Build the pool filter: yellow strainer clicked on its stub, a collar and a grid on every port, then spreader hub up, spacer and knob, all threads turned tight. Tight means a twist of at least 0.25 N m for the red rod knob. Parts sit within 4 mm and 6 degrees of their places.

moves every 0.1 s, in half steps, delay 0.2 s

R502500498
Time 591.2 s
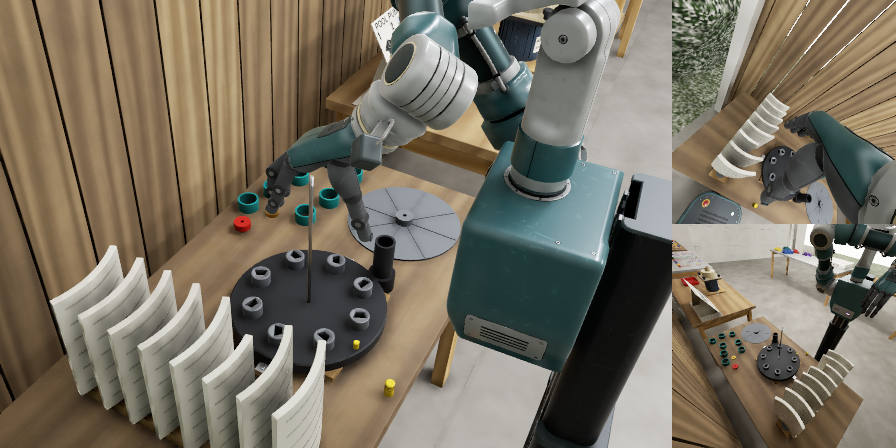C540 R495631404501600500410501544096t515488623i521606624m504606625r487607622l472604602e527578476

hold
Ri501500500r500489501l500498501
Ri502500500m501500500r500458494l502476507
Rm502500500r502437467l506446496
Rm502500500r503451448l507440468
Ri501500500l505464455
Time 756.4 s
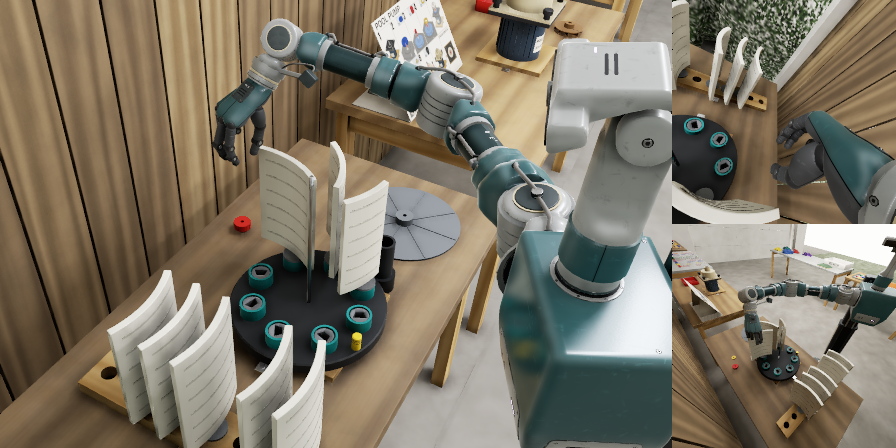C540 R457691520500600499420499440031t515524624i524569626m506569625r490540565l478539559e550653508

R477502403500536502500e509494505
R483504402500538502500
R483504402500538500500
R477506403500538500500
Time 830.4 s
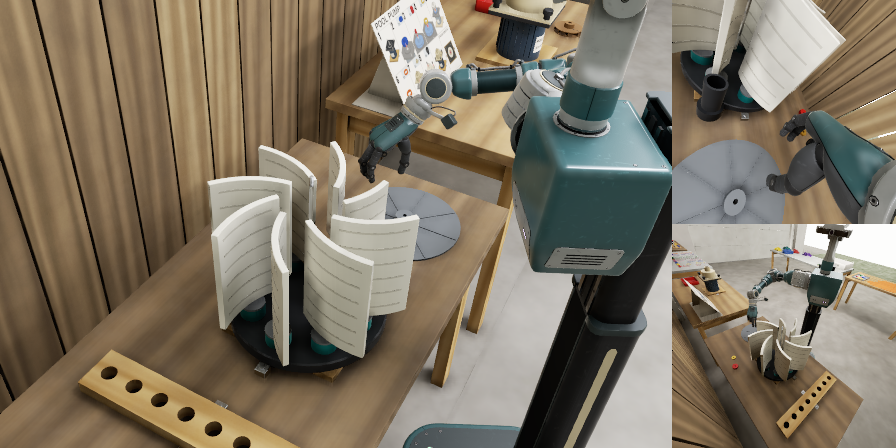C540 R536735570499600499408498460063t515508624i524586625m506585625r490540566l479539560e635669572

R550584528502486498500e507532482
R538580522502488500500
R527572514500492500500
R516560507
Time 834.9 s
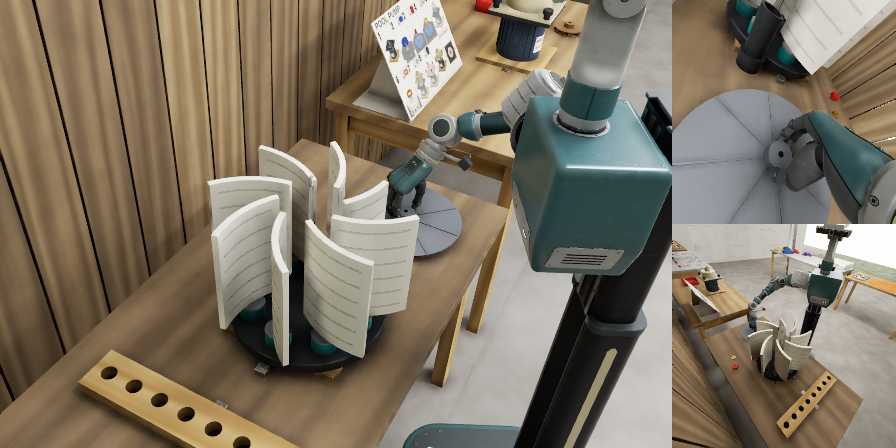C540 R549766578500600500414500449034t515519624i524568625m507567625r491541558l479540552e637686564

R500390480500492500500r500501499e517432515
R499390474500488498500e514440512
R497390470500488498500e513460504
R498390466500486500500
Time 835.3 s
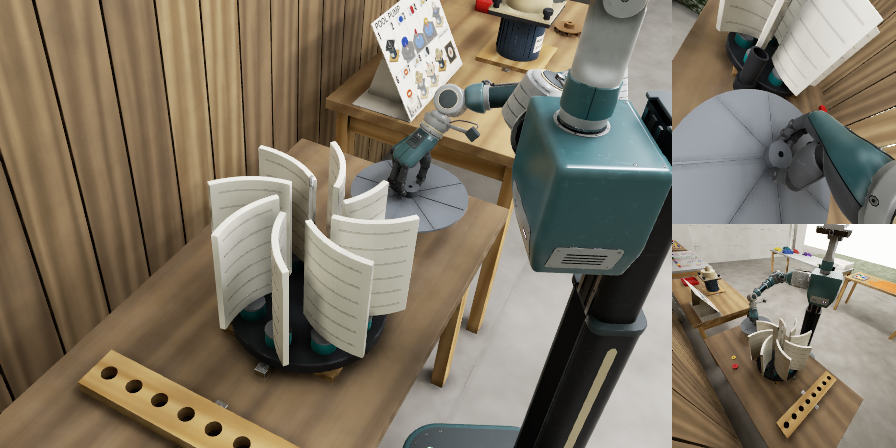C540 R549744575500600500417500445033t515520624i524568625m506567625r490542556l478542551e641673566

R498392464500484500500
R497394462500484498500e499478506
R497396460500482498500e497488507
R497396460500480500500
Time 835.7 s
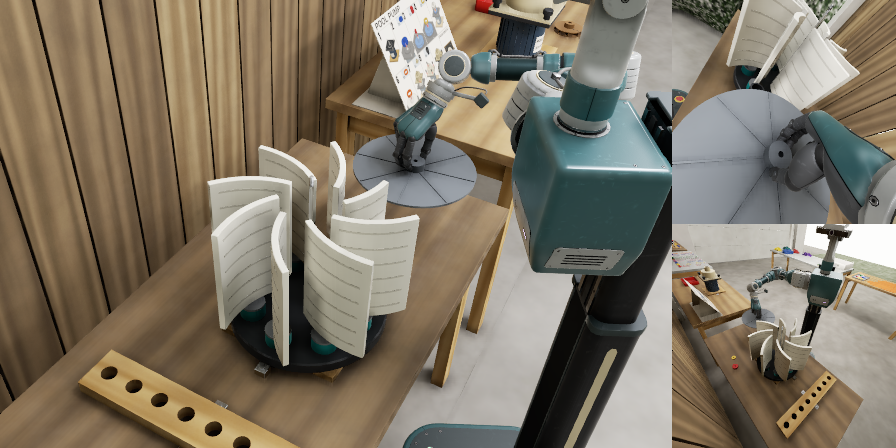C540 R549721568500600500423500436033t515520624i524568625m506567625r490542556l478542551e644665566

R495396458500480500500
R490398453500480498500
R482402446500480498500e458490536
R471412438500480500500e445492542
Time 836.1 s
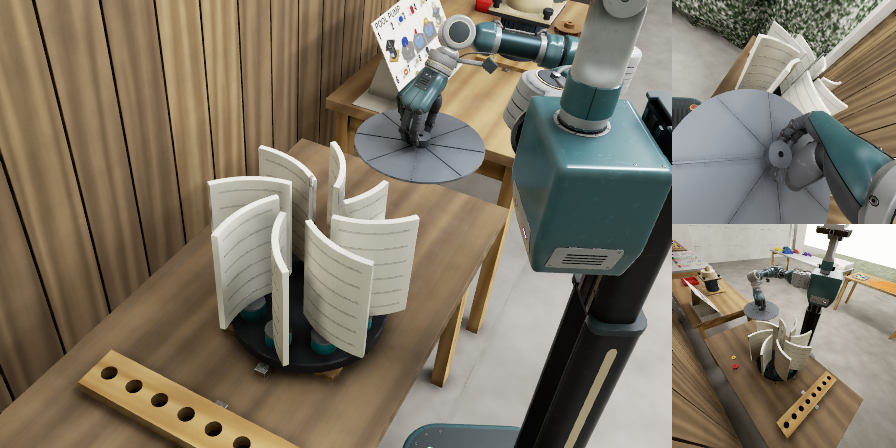C540 R548699559500600500433500426033t515520624i524568625m506567625r490542556l478542551e642662568

R461420432498484500500e427488545
R450434424498488500500e415478548
R441448419500490500500e405476549
R436460416
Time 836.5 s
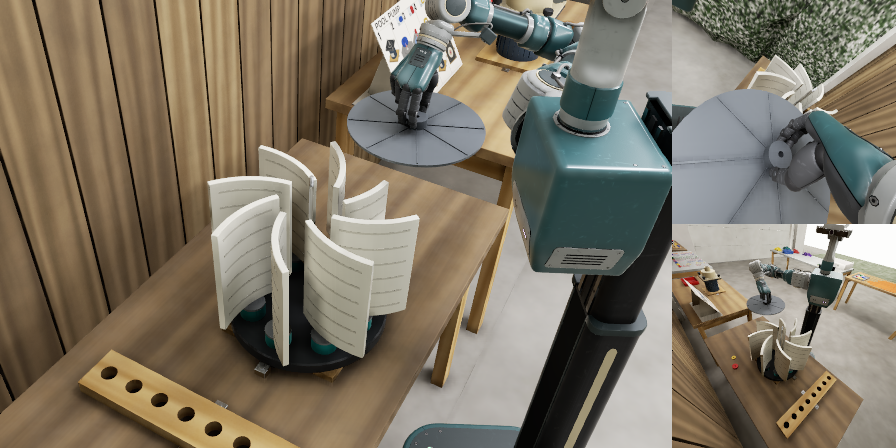C540 R541681546500600500443500418033t515520624i524568625m506567625r490542556l478542551e631659577

R434466414500496500500
R430472415498500500500
R428476415
R424480418500504500500
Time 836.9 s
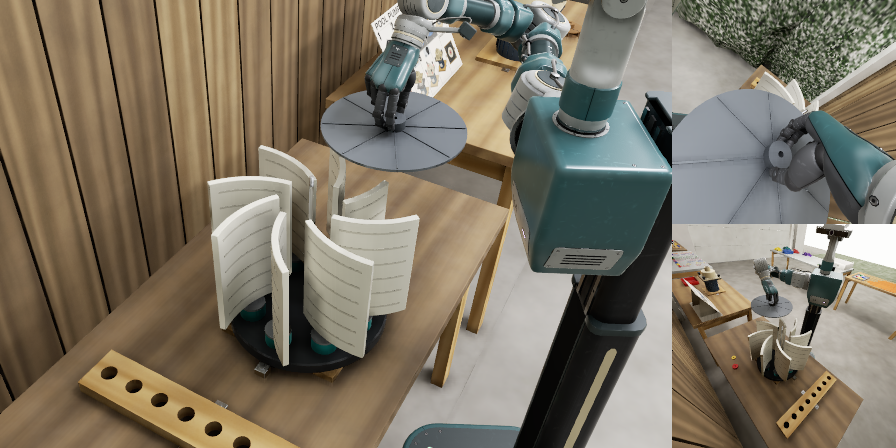C540 R528673529501600500447501415033t515520624i524568625m506567625r490542556l478542551e608653587

R423482418500508502500
R419488423498512502500
R420492429498514502500e392474476
R424498440500516502500
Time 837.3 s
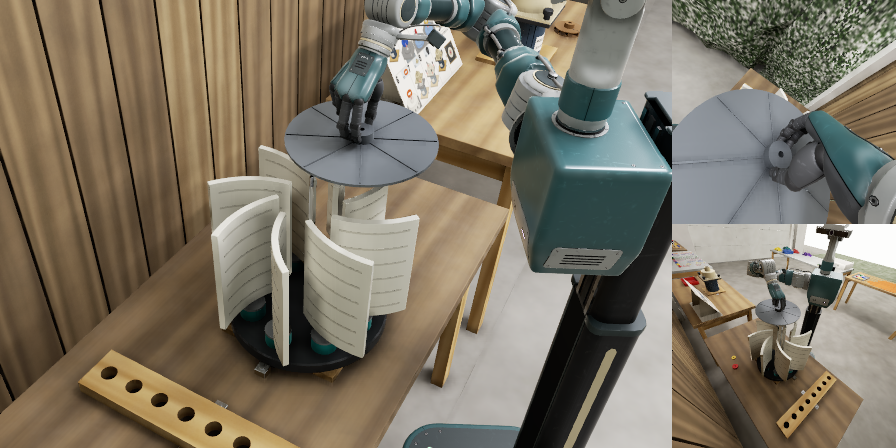C540 R511670512501600500444500417033t515520624i524568625m506567625r490542556l478542551e580646589

R432502451500518502500
R447510467500516500500
R466514482500514502500
R482518493
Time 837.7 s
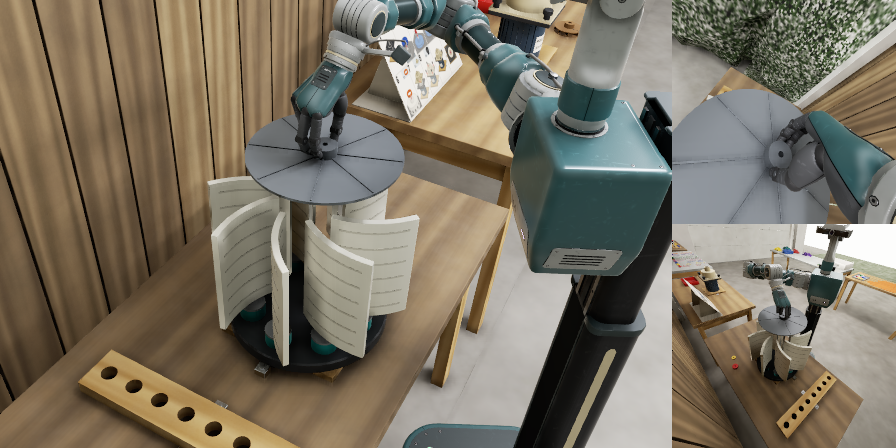C540 R495671499501600500435500424033t515520624i524568625m506567625r490542556l478542551e558642584

R495518497
R500516498500502500500
R502512498
R502508498
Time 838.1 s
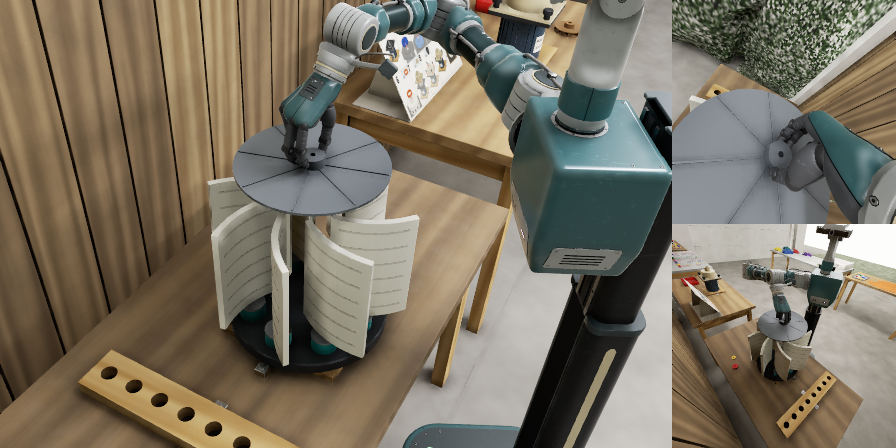C540 R491675498501600500431500428033t515520624i524568625m506567625r490542556l478542551e554642582

R502504498
hold
hold
R502498498
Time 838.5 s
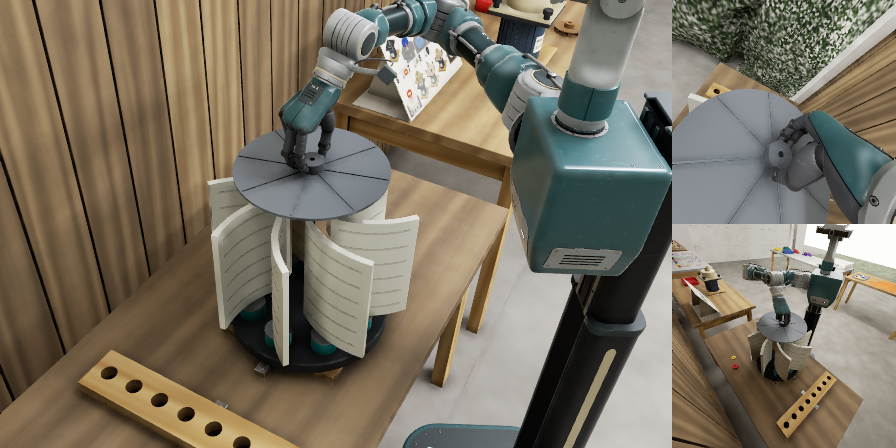C540 R491677498501600500431500428033t515520624i524568625m506567625r490542556l478542551e554643582

hold
hold
hold
R506496497
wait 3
R504500497
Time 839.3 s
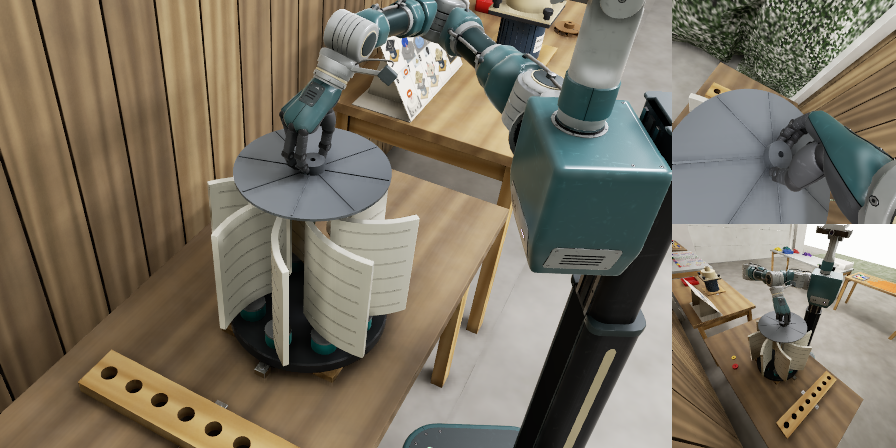C540 R492677498501600500431500428033t515520624i524568625m506567625r490542556l478542551e554643582

R504502497
R502504498
R502506498500500502500
R502508500
R504506499
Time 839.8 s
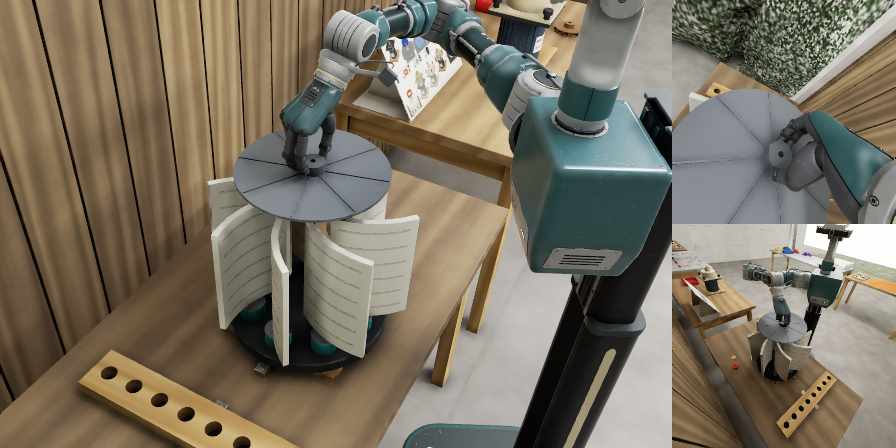C540 R492678498501600500431500428033t515520624i524568625m506567625r490542556l478542551e555644582

R502504498
R502506498
R502508498
R504508497
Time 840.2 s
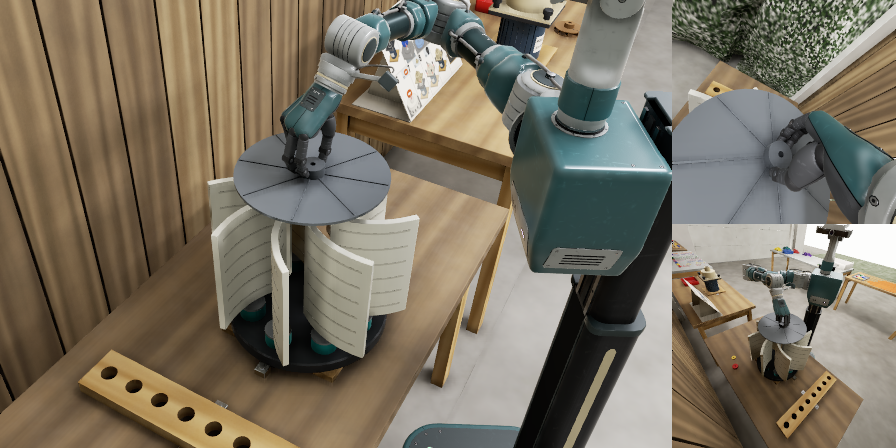C540 R492680498500600500431500428033t515520624i524568625m506567625r490542556l478542551e555644582

R504508497
R502508498
R502508498
R501508496
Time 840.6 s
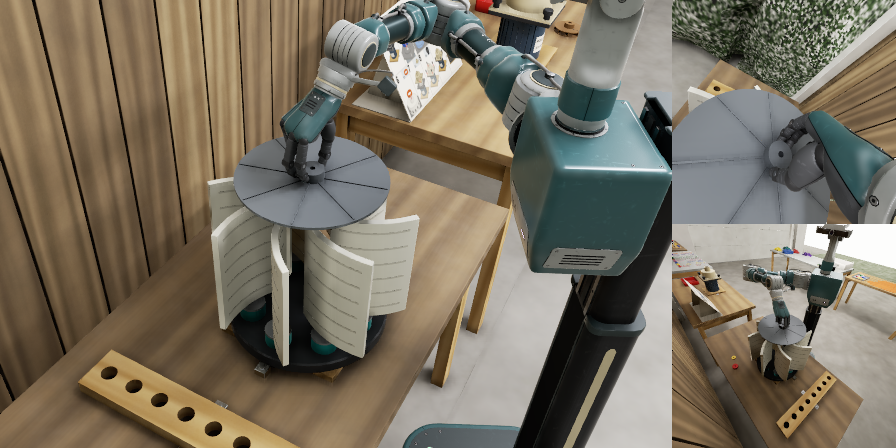C540 R492682498500600500431500428033t515520624i524568625m506567625r490542556l478542551e555645583

R503508495
R504508497
R502508498
R502508498
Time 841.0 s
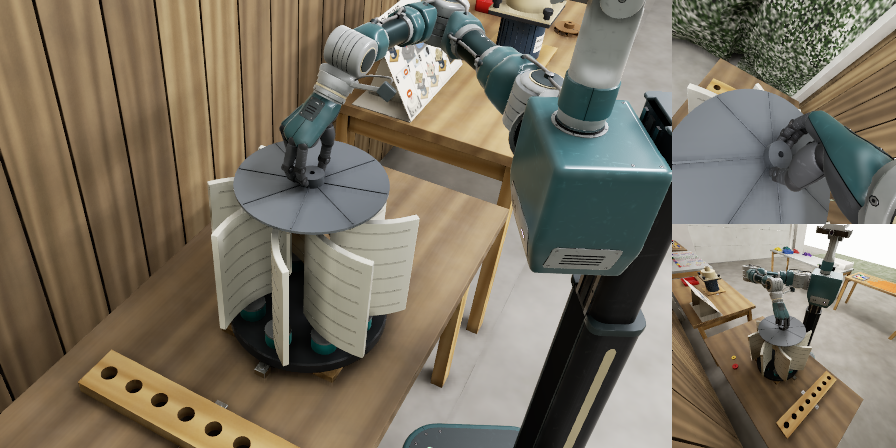C540 R492684498500600500431500428033t515520624i524568625m506567625r490542556l478542551e555646583

R502508498
R502508498
R502508498
R504508497
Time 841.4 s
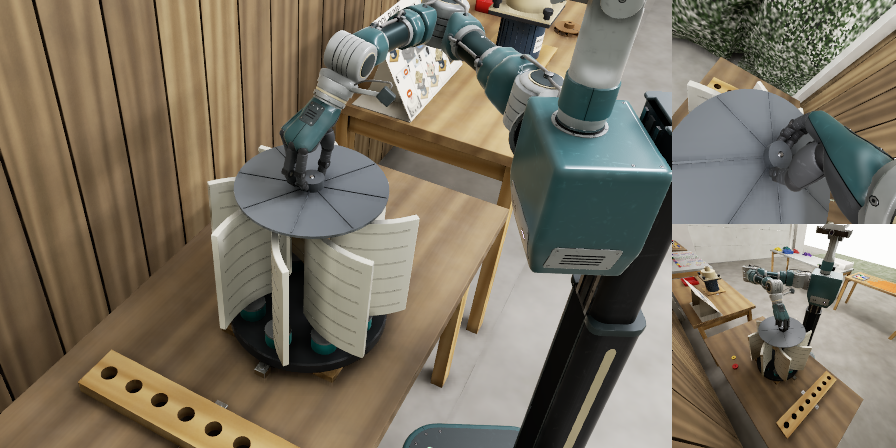C540 R491687498500600500431500428033t515520624i524568625m506567625r490542556l478542551e556646583

R504508497
R502508498
R502508498t504537487i498480493m500484493r500501499
R502508498
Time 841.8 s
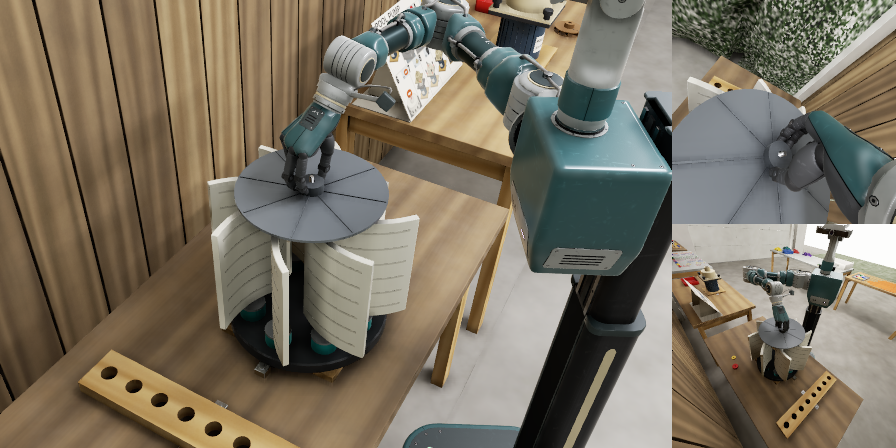C540 R492689498500600500431500428033t515520624i524568625m506567625r490542556l478542551e556647583

R503508495
R503508495
R504508497
R502508498
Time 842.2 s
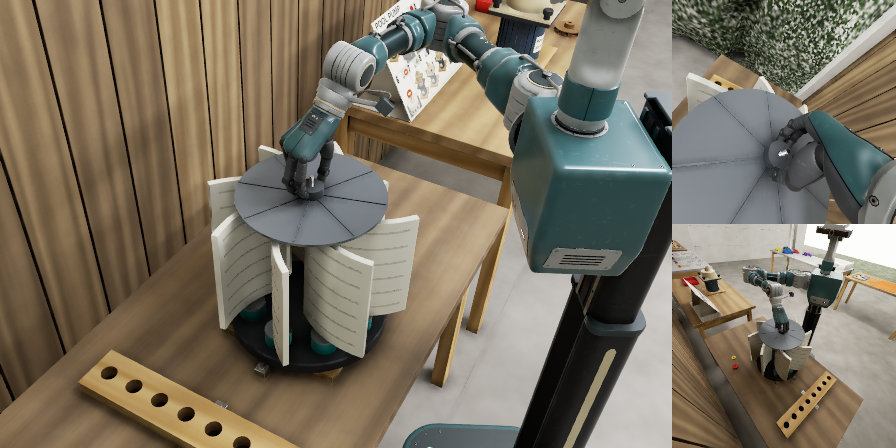C540 R491691498500600500430500428033t515520624i525568625m507567625r490543556l478542551e556648583

R502506498
hold
hold
R504504497t502520496i498490497m499491497
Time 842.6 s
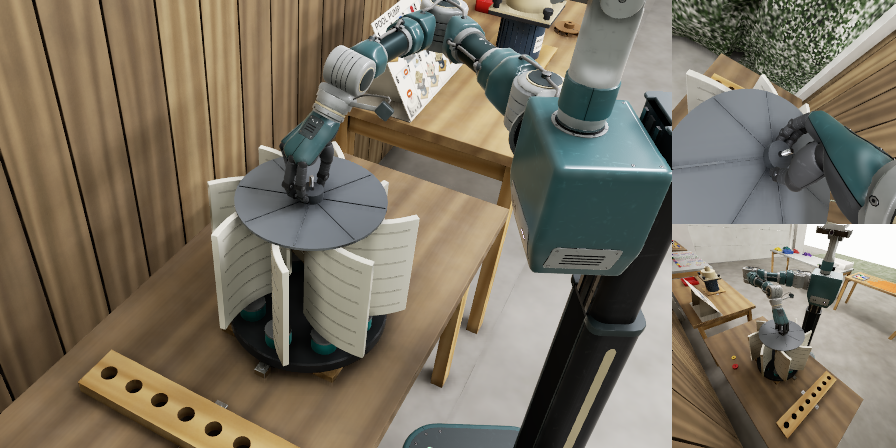C540 R491693498500600499431499428033t515520624i525568625m507567625r490543556l478542551e556649583

Rt499500500i500499500m500499500
Rt500499500i500501500m500501500
R502500498t500499500i500502500m500502500
R504490497t500499500i500502500m500502500
R504474497t500498500i500503500m500503500
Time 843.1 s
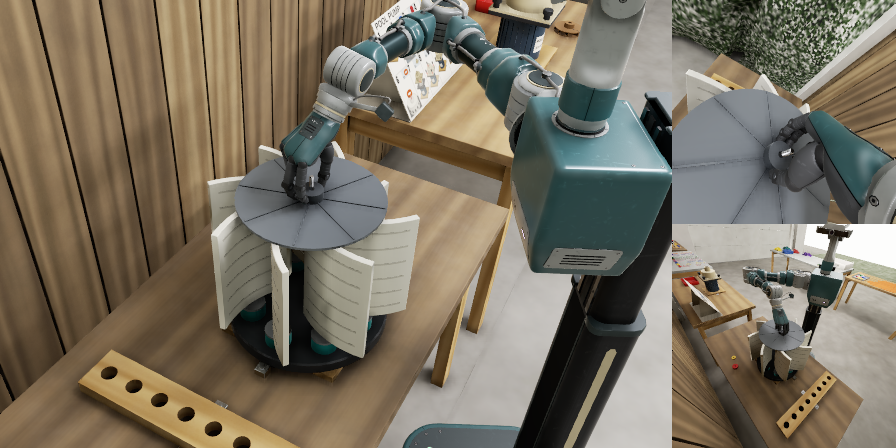C540 R491693498500600500430499428037t514517625i526569625m507568625r490543556l478542551e556649583

R504454497t501494500i500508500m500509500r500499504l500499503e504480501
R502442500t501496500i499509500m500510500r500499503
R497448507t501498500r500498506l501498506
R491464516t500501500i499503500r500499504l500499504
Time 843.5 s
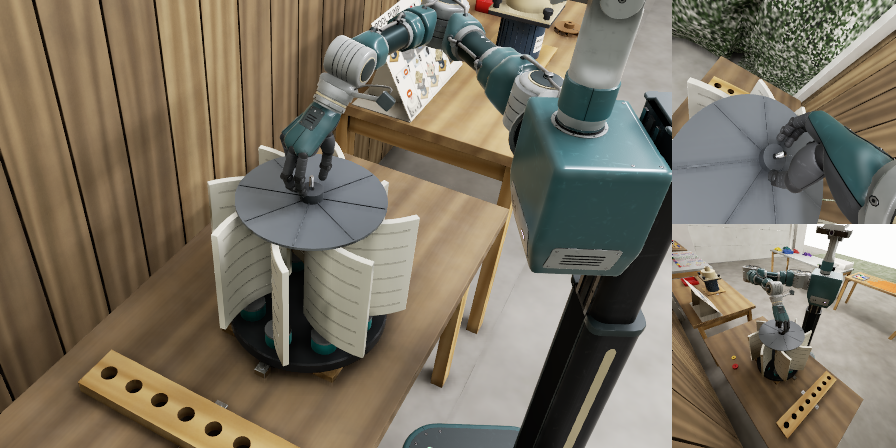C540 R492687498500600500431499428048t515513625i525576625m507575626r490542558l478541552e556647583

R480482536498502500500l500500503
R471496556i499500500r500500502l500500502
R461508576500504500500r500500502
R452516584502504500500r500500502
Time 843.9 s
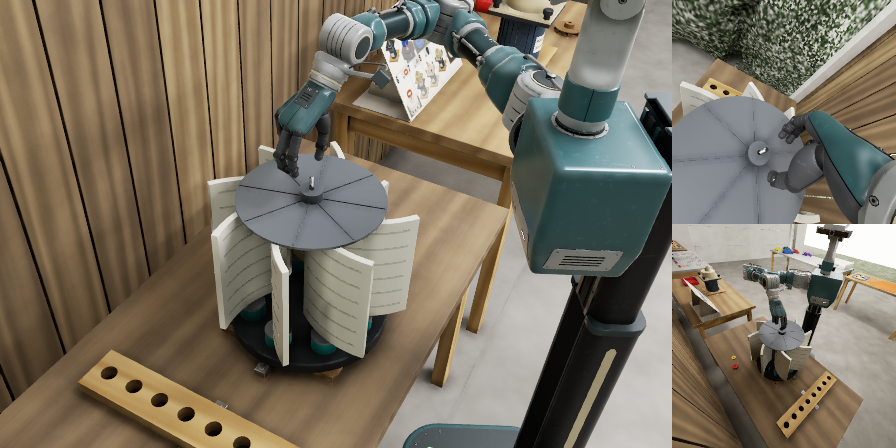C540 R488681504500600499430499429052t515513625i524580625m507580626r490541562l478540557e557645583

R446524587502506500500r500500502l501500501
R446530583500506500500
R445536579500506500500
R442542575500506502500l500500501e489506494
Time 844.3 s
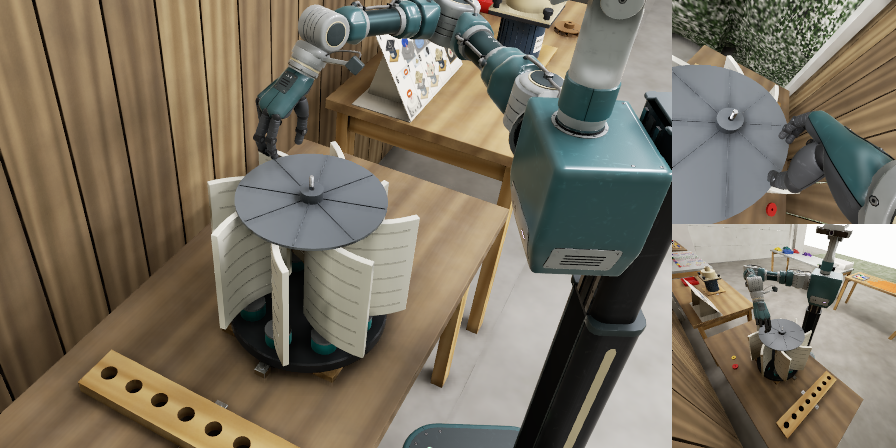C540 R478685522500600499428500431052t515513625i524580625m507580626r490541565l479539559e561647585

R443550569500506502500e483506495
R447558566502506500500
R459570564502508500500
R470576562500508502500
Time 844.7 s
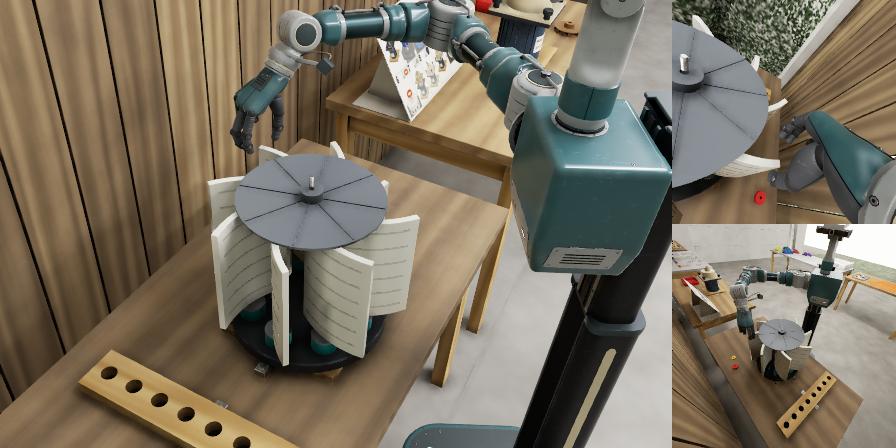C540 R465695538500600499425499434052t515513625i524580625m507580626r490541566l479539560e560649584

R486582559500508502500
R498586557502508502500
R508588555502506500500
R514588554500506500500
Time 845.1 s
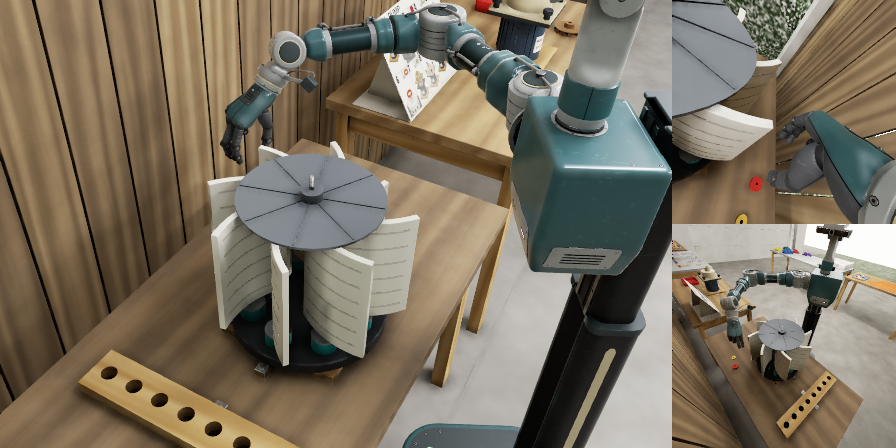C540 R459712552500600499421500438052t515513625i524580625m507580626r490541566l479539560e557653583

R518588554500506500500
R522588555500506502500e502520500
R522588553500508502500
R519586551502508500500
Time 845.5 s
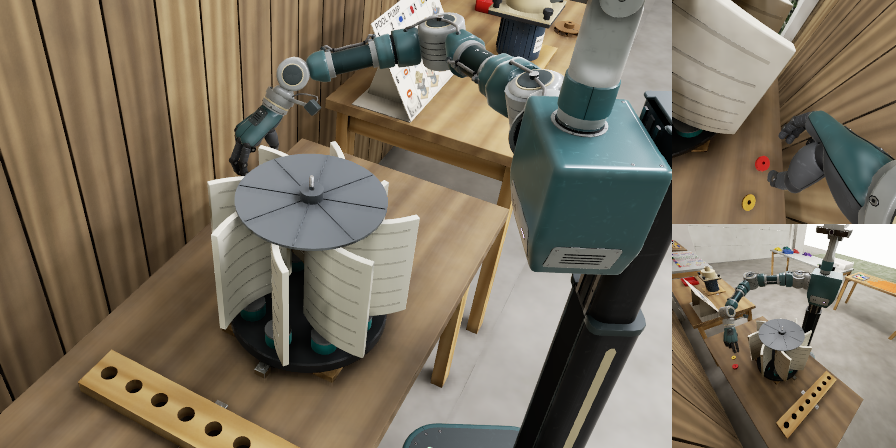C540 R462731564501600499419500442052t515513625i524580625m507580626r490541566l479539560e559659583

R517590548502506500500
R512590547500506500500
R511588537500504500500
R508578525
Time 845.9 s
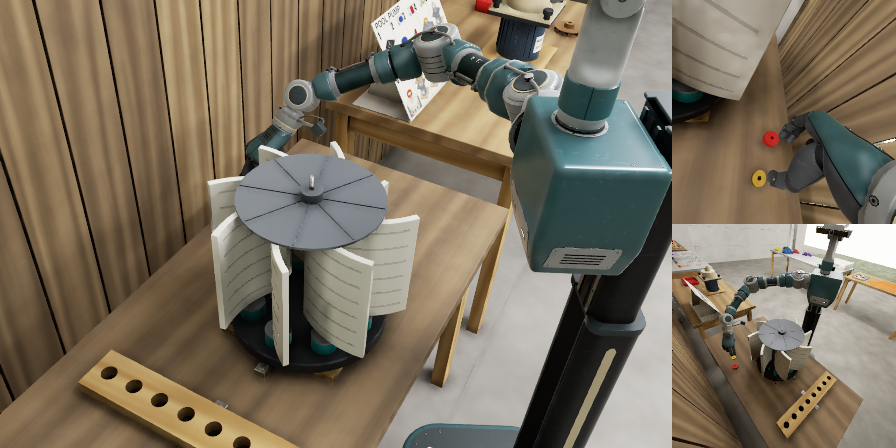C540 R466751576500600500416500446052t515513625i524580625m507580626r490541566l479539560e558664582

R506562513500502502500
R505544507
R502528502
R502518500502500500500
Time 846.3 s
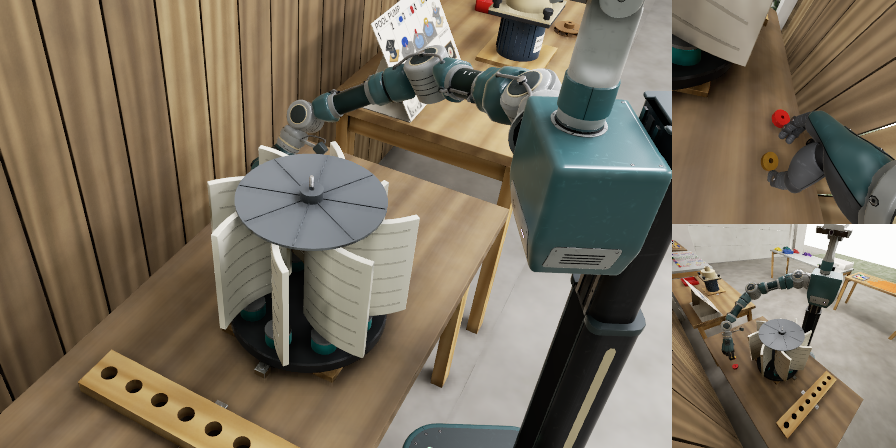C540 R467766581500600499415500448052t515513625i524580625m507580626r490541566l479539560e554675578

R502508498
hold
hold
hold
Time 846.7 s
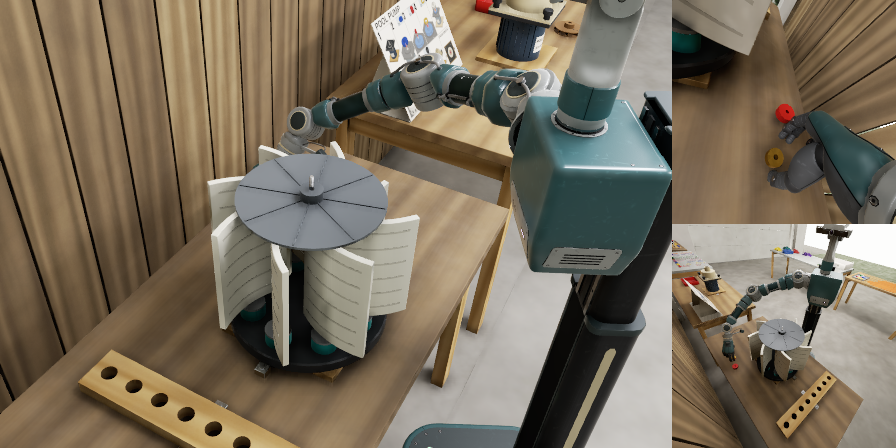C540 R468770582500600500415500448052t515513625i524580625m507580626r490541566l479539560e553678576

hold
hold
R502496498
hold
R502496498
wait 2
R502500498t500501500m500499500
R502504498t501510499i500495500m500495499l500500499
R504506497t500502500i500498500m500497500l500499500
R504508499t500506499i500496499m500496499
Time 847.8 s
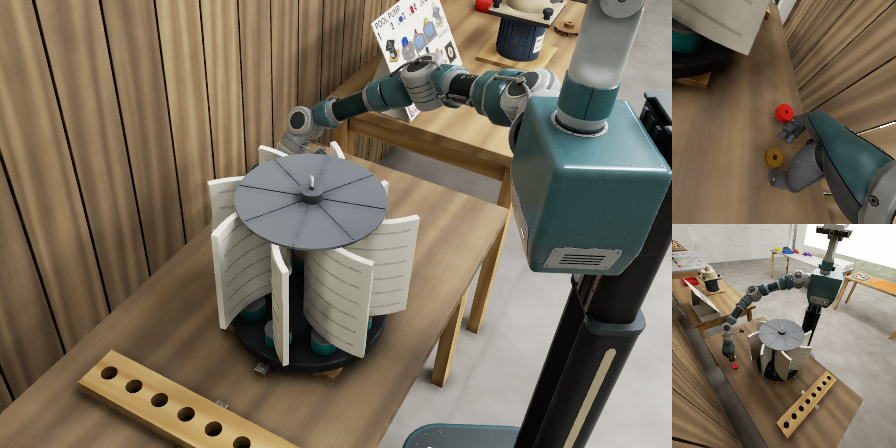C540 R467770582500600500415500448051t515514625i524580625m507580626r490541566l479539560e553678576

R504508499t499499500i500499500m500499500
R502508498
R502506498l500501500
R502504498t500499500
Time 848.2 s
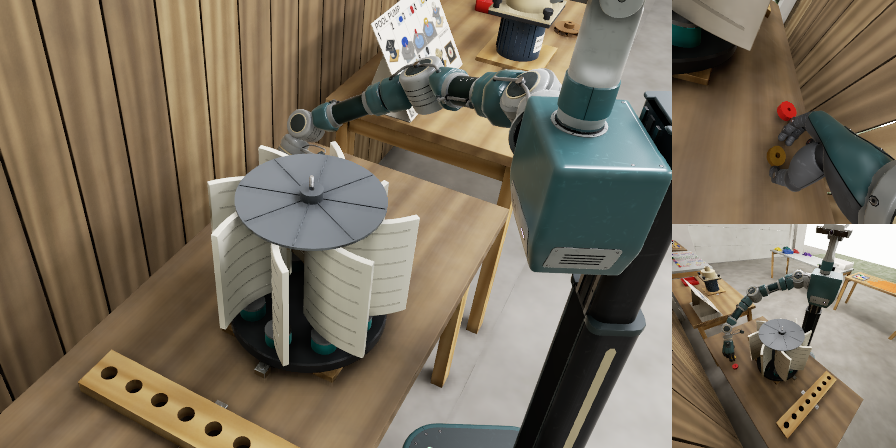C540 R468772582500600500415500448042t515519624i524576625m506575625r490541566l478538560e552680575

R504502497
R504502497
R502502498
R502502498
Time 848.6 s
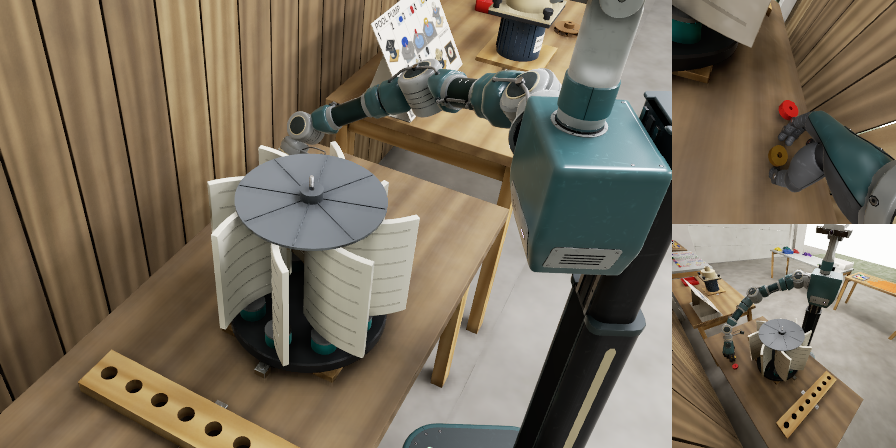C540 R468774582501600500415500448043t515518624i524576625m507576625r490541566l478539560e552681574

R502498498
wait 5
Ri500499500
Rt500505500i500495500m500495500
hold
Ri500495500m500495500
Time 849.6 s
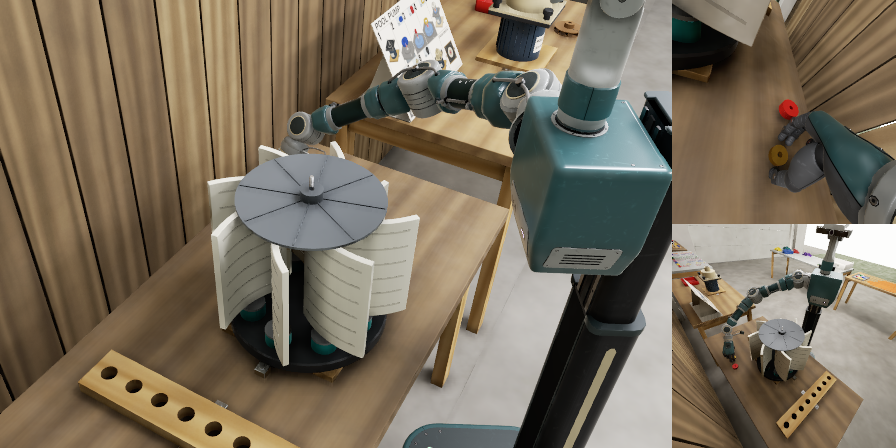C540 R468774582500600500415500448044t515517624i524576625m507576625r490541566l478539560e551681574

Rt500504500i500495500m500495500
Rt500504500i500495500
Rt500504500i500495500m500495500
Rt500504500i500495500m500495500
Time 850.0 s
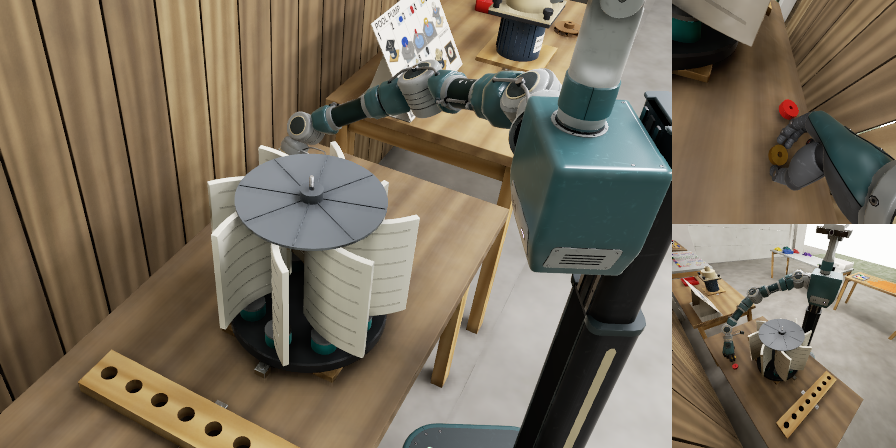C540 R468774582500600500415500448033t515522624i524570626m506569625r490541566l478539560e551681574

R501498496t500505500i500494500m500495500
Rt500501500i500498500m499500500
Rt501507499i499497499m500499499l501500499
Rt501513497i499495498m500496498r500500497l501500497
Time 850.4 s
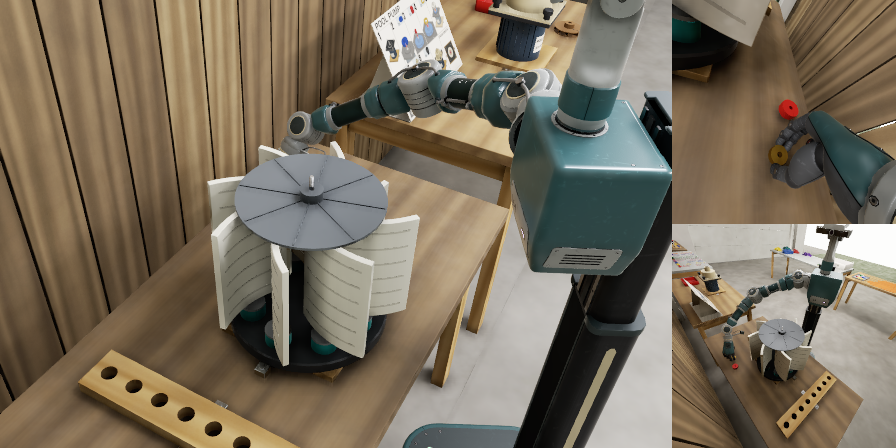C540 R467774582500600500415500448026t515524625i524565626m507564625r490541566l478539560e551681574

Rt502516496i499493498m500494498
R504490497r500500497l501500497
R504478497t501515497i499491498m500493498r500500497l501500498
R501456494t501515496l500500498
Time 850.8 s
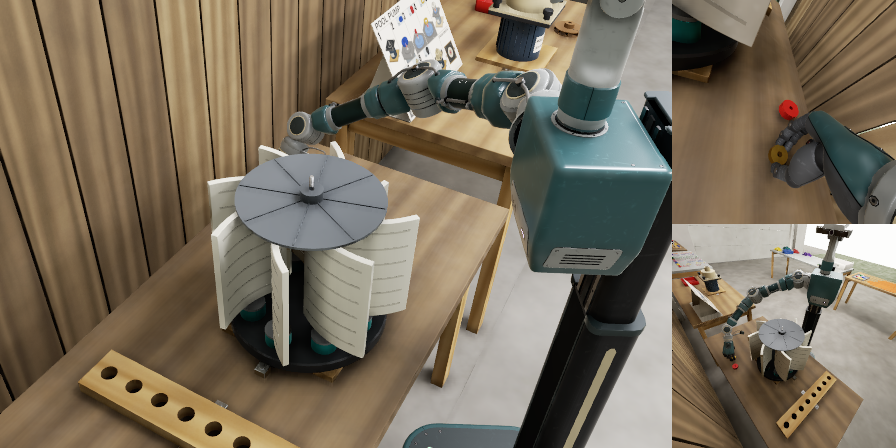C540 R468774582501600500415500448024t515526624i524565626m506564625r490541563l479539557e551681574

R501436486500496500500r500500497l500500498
R501416473500490500500
R502404463500486500500i498491497r500501497l500501498
R501396459500482500500
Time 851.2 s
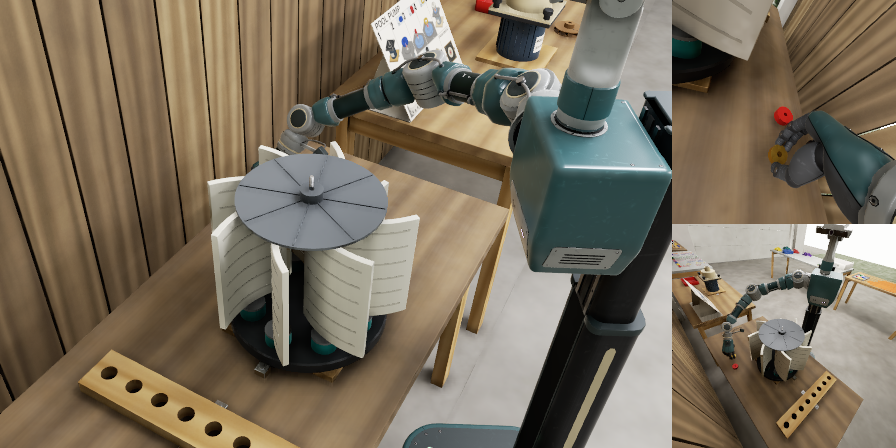C540 R467766581500600500415500447023t515526624i524564626m507563625r490541560l479539555e555676578

R503396459500478500500e513456516
R504394463500478500500t502515496r499501498l500501498e510456512
R505392469500480500500
R507392472500482498500
